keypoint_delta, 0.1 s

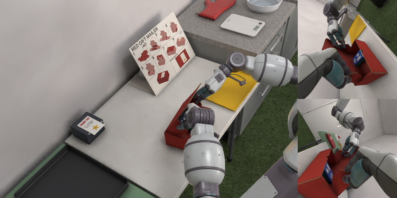R 131 1176 1201, -72 69 -6, -38 -46 -80, 0, tips 22 37 152, 30 56 153, 6 55 152. L 50 1178 1054, -54 82 20, -31 3 -95, 2, tips 20 -39 152, 29 -55 152, 7 -68 150. Base. Camera 1338, -6 69 72, 100 8 0

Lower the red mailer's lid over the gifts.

R518539494473469502476464493t504533488i498480489m501494496 L522525504473478496468479488t508466486i499521488m499495502 B500500500
